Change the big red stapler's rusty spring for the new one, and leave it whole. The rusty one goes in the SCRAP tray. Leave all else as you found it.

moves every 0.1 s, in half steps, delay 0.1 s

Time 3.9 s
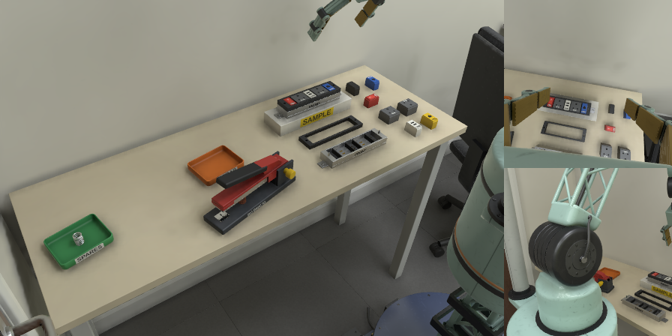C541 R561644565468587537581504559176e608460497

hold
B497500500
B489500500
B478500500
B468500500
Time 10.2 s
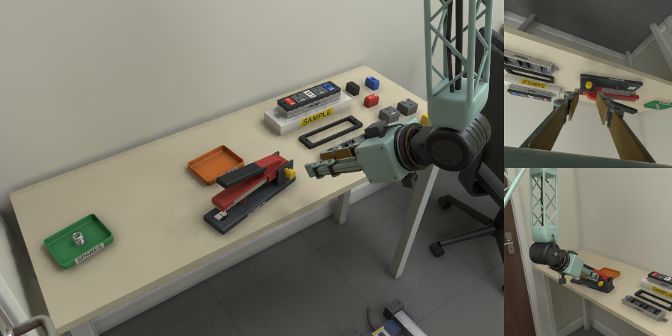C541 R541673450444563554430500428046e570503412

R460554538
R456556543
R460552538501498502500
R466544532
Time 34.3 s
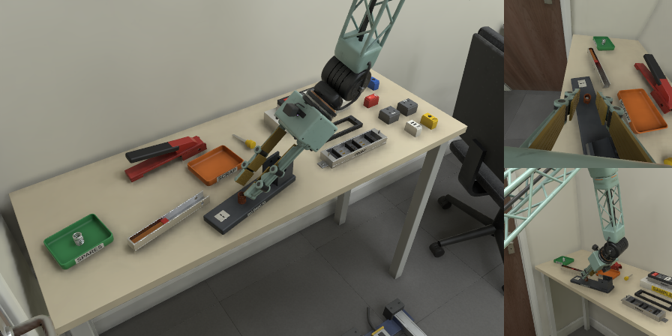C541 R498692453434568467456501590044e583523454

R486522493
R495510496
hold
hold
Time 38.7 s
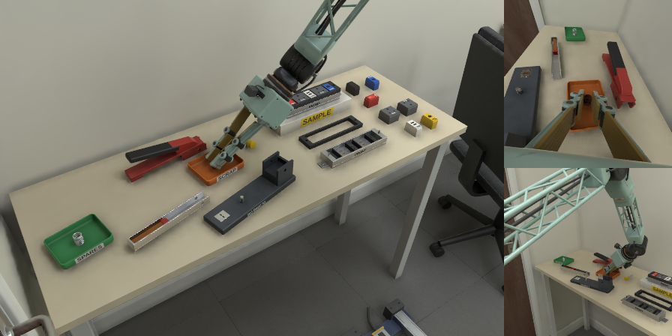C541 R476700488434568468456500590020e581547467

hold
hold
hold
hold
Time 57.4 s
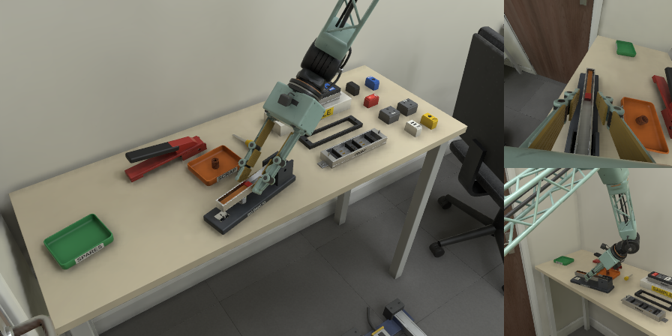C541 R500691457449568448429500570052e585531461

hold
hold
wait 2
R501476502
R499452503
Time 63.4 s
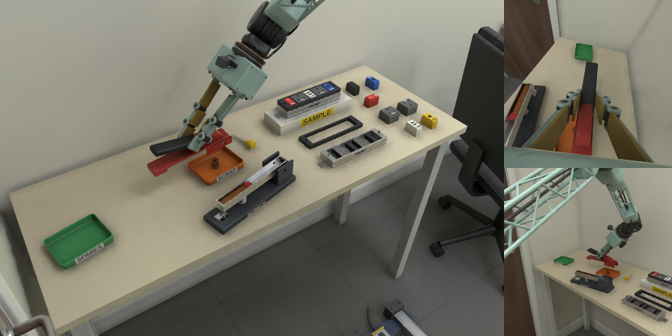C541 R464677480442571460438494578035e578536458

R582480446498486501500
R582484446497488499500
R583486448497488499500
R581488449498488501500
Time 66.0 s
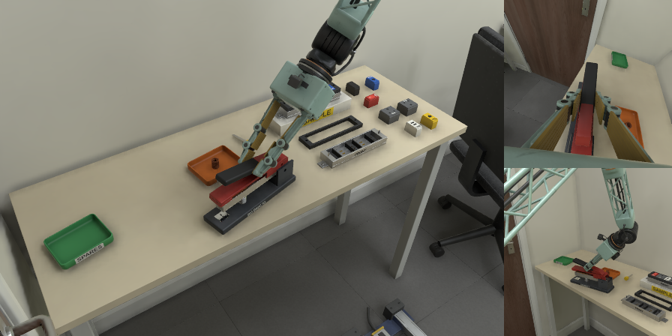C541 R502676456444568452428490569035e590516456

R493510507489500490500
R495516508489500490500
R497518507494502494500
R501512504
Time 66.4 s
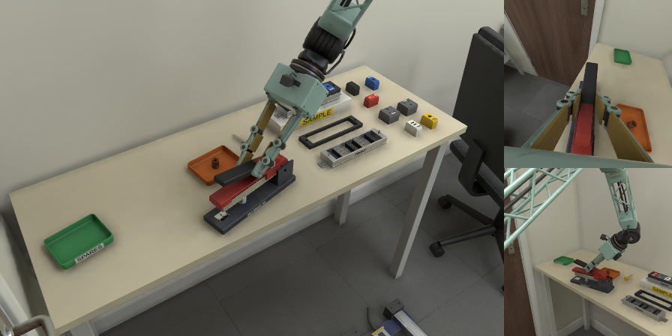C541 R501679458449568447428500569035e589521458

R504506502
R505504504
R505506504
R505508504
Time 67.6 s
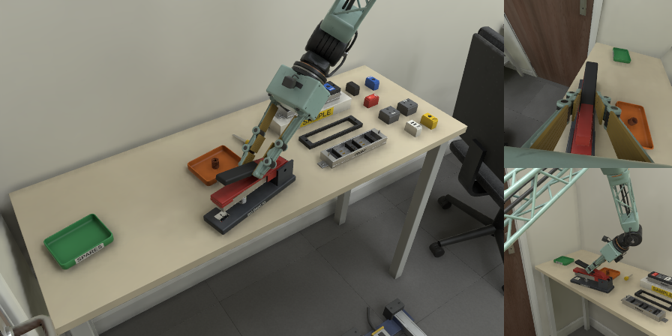C541 R502680459448567447429499570035e589523460

R498496497
R498498497
R500502500
R501504502
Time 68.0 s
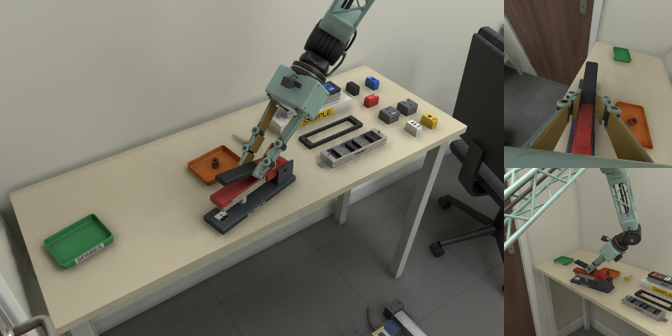C541 R501680458448568448429499570035e589522459

R505506504497498499500
R505506504
hold
R501500502
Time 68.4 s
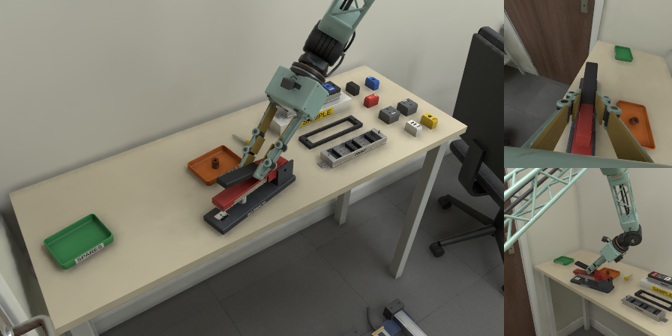C541 R502682459450568447428500569036e588523460

R501500502
hold
hold
R501502502500500500514
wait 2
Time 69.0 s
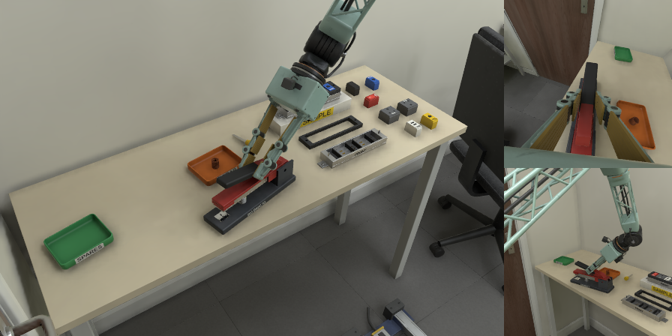C541 R502682459449568447428500569036e589524461

hold
hold
hold
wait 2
R500474500501500502500
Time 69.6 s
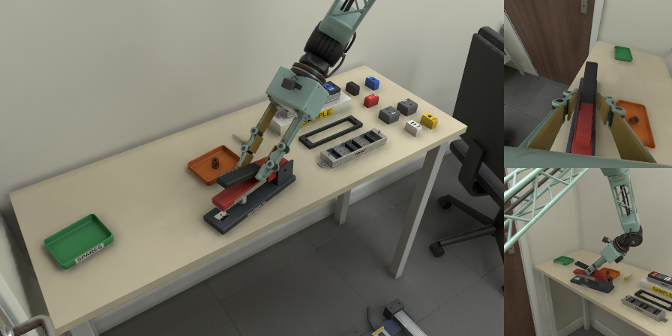C541 R502682459449568447428500569050e589524461

R500452500505496504500
R502450506514492503500
R503466515522488500500
R506478527538478499500
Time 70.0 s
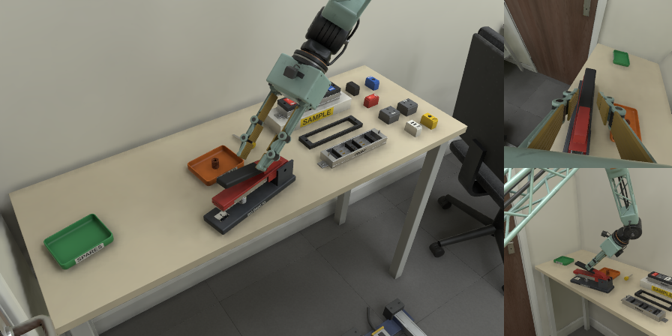C541 R502673460449570450425494566050e591517458

R507486541554470498500
R506494546564462496500
R507502551569458496500
R508510552570456495500
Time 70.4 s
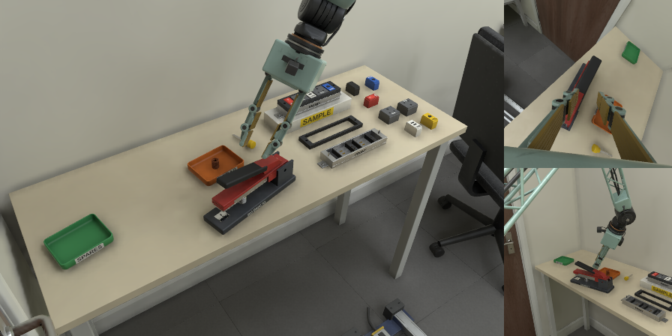C541 R504671469459586470412472539050e592505448

R508518549570454495500
R507522548568454494500
R508530549567458492500
R509538554563470494500
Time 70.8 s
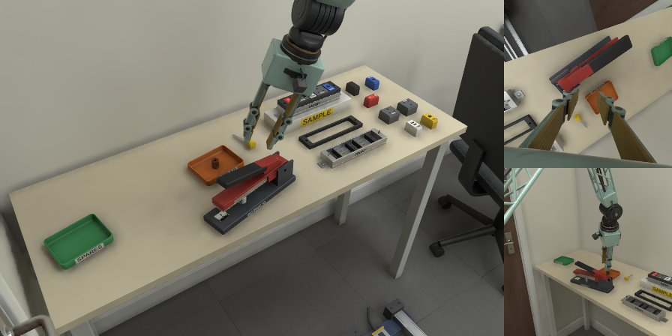C541 R506675480466594502406467490050e589499438

R510544556559480499500
R513548553556478502500
R520552549555468500500
R517548548554460498500
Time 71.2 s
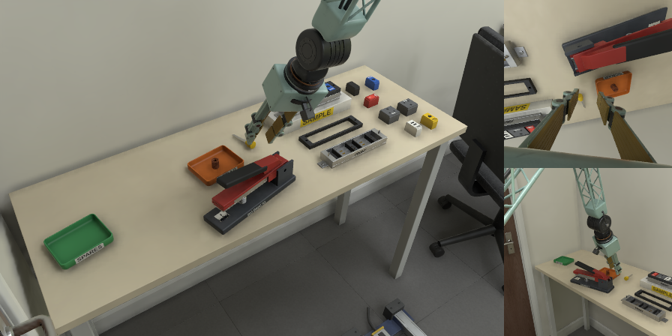C541 R507684492463587533412477459050e583504434

R510546541552456495500
R505536533541462497500
R503524522528474499500
R504514509514488500500
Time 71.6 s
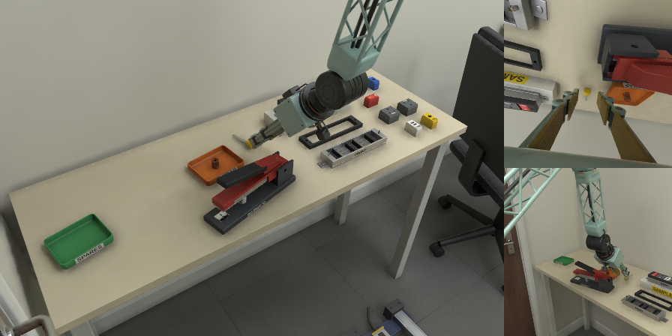C541 R509692501452575546429498430050e578515440

hold
hold
hold
hold
hold
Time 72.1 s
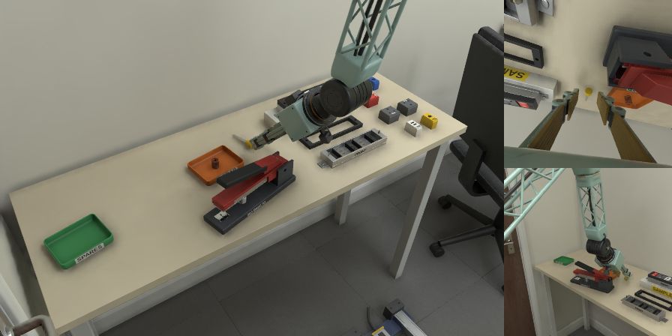C541 R509693501450573548431500428050e577518442

hold
R489512509500502500500
R478524517
R471532521500504500500
R474528522
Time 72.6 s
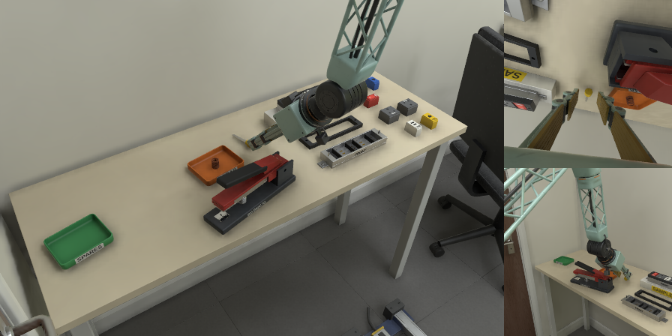C541 R507696503451573548430500429050e575521443

R479524519
R487518516
R494508509
hold
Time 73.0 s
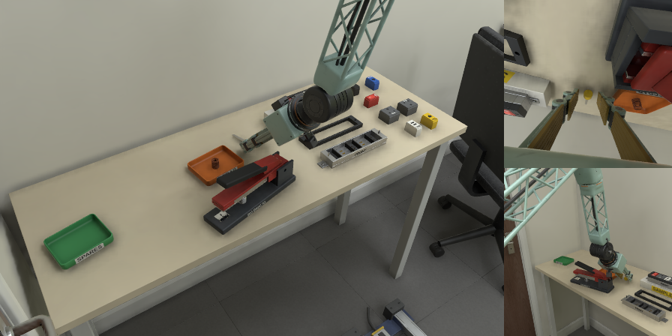C541 R502701507452573549429500430050e572528445

hold
hold
hold
R502500499500500500460
R500500500500500500460
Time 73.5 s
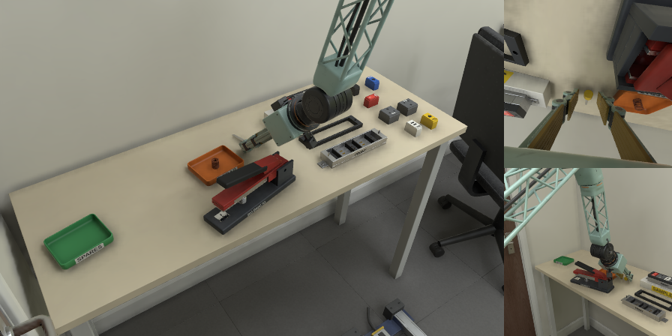C541 R502702508452573549429500430050e572528445

R500500500500500500460
R500500500500500500460
R500500500500500500472
hold
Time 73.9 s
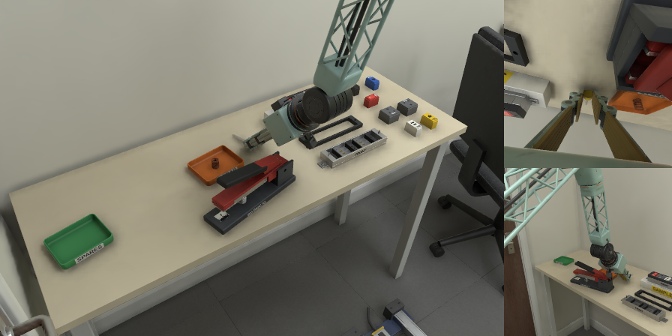C541 R502702508452573549429500430023e572528445

hold
hold
R501476497
R503452493
R511438483
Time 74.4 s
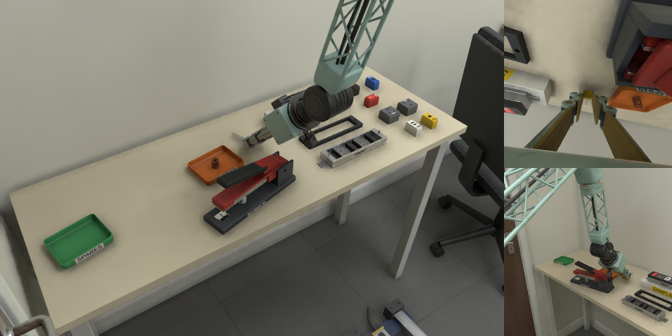C541 R502698507451572549429500430022e573527444

R519440474500500500500
R533444452501500502500
R544446435502500503500
R552454426504500502500
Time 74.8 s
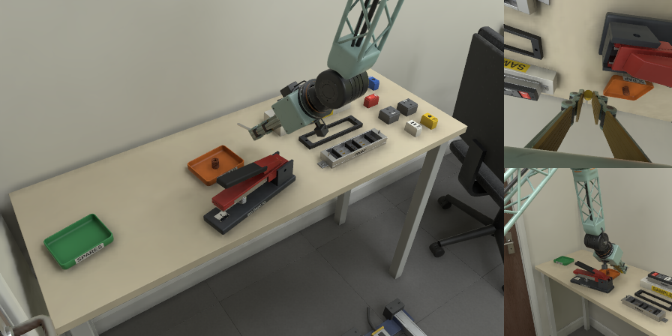C541 R507685499450571549429499429022e578514439

R555464423503500501500
R556470421503500501500
R556474421501500502500
R555478419501498502500
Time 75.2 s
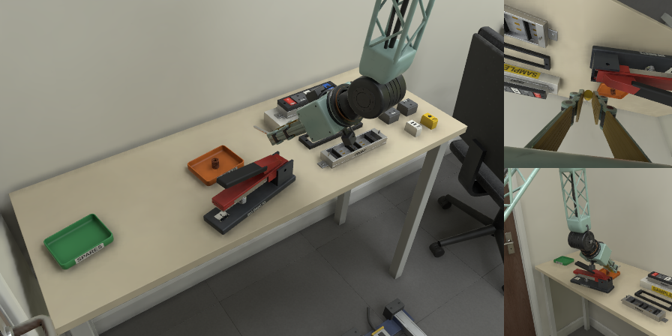C541 R520677482449569551429500429022e580503429

R556484418503498501500
R555496416504500502500
R555512416
R550538427504500502500
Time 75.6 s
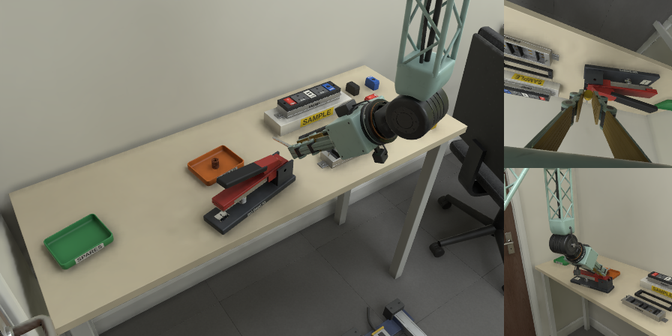C541 R532674463447567552430500429022e578499421

R543560438
R530568451502500503500
R522562464502500503500
R509544485
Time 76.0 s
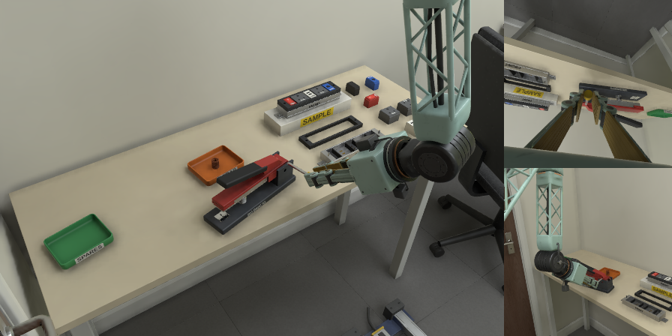C541 R541686451445565553430500428022e565513417

R499528498
R497510502
hold
hold
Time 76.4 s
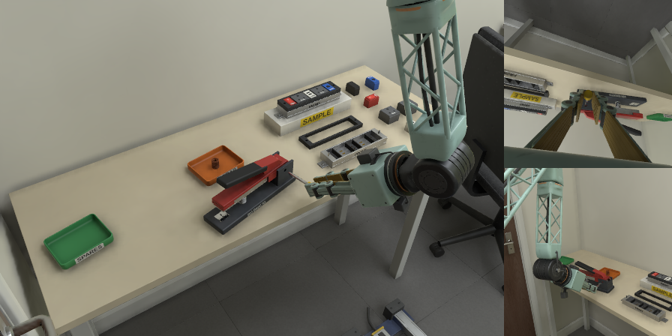C541 R541691450445564553430500428022e560522417

hold
hold
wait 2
R497502502
R493502504
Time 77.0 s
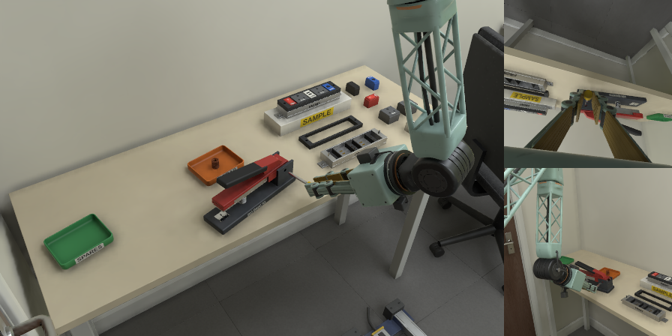C541 R541691450445565553430500428022e560522417

R491502508
R490500511
R489498512
R485498514
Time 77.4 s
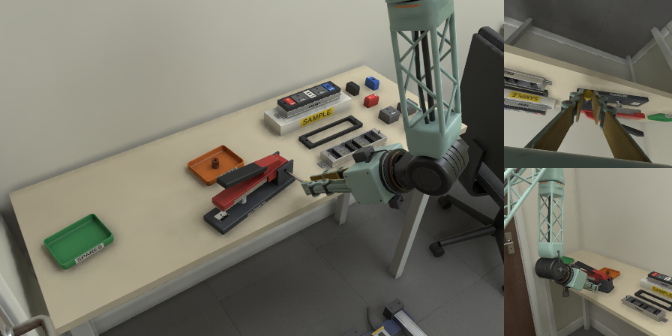C541 R539691452445564553430500428022e561522418

R484500515
R480500518
R478500521
R474500526
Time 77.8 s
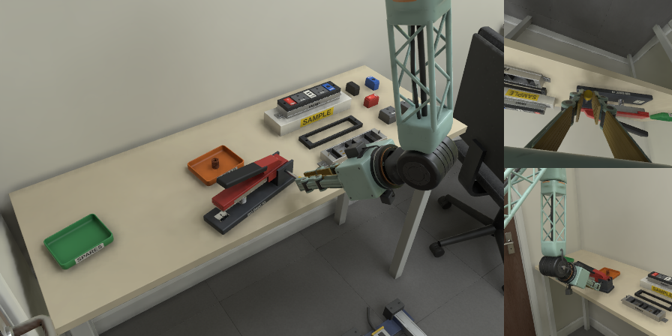C541 R535691456445564553430500429022e562520419

R471498526
R475498524
R480498520
R482500516
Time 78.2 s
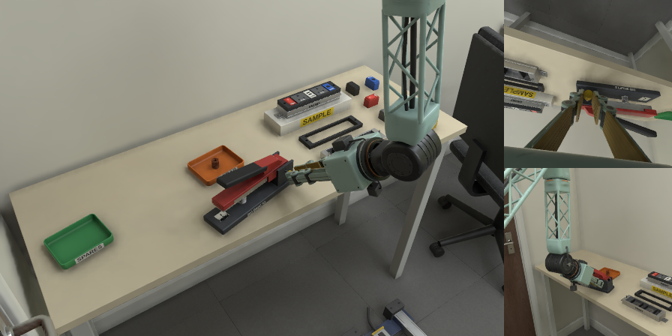C541 R529691461445565553430500429022e564519422

R488500510
R494500506
R496500505
hold
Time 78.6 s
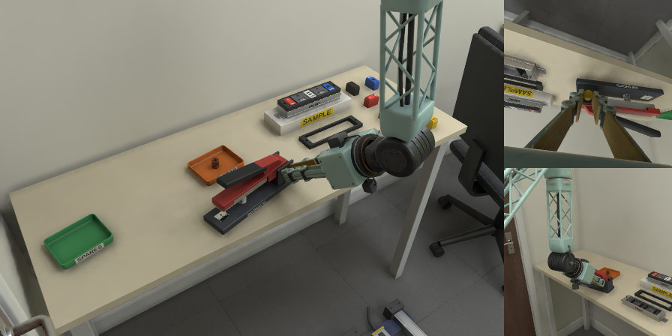C541 R527691463445565553430500428022e565518423

hold
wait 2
R495502503501500502540
R495502503503500501540
R495502503503500501540
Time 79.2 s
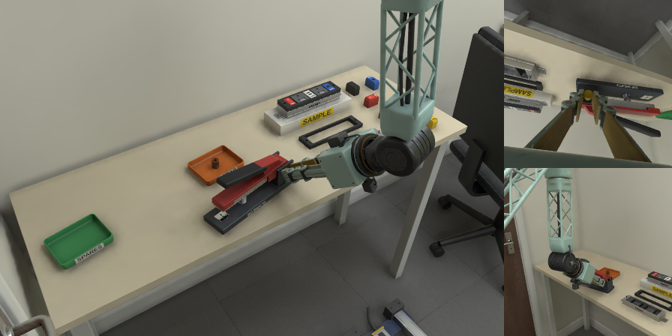C541 R527691463445565553430499428022e565518423

R498502501501500502540
R498498501501500502531
R498500501500500500500
hold
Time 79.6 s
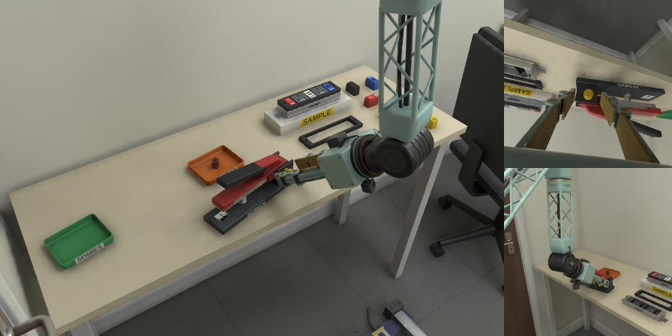C541 R526691464445564553430500428070e565519423

R502500499
hold
hold
hold
R511482491
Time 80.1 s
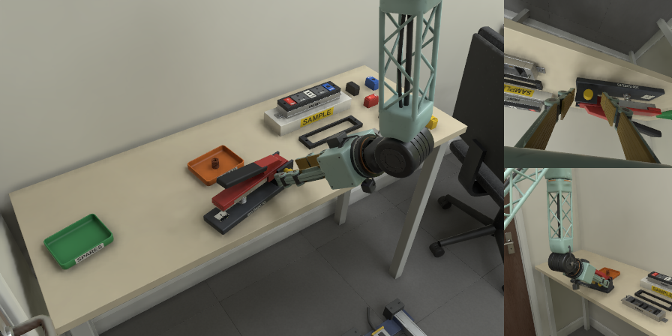C541 R527691464445564553430500428070e565519423

R520460480
R526436474
R525422476
R526416478
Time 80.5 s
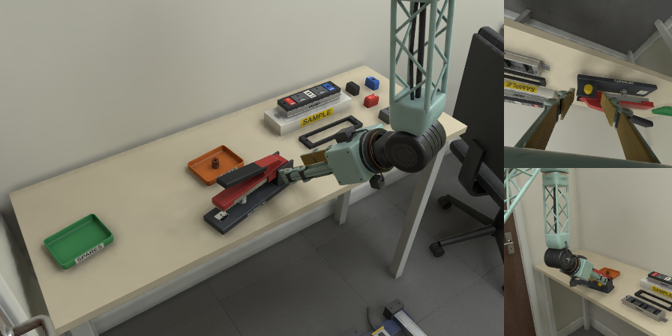C541 R530683460445564553430500428070e568511419

R523420480
R515438486
R509458492
R502480496
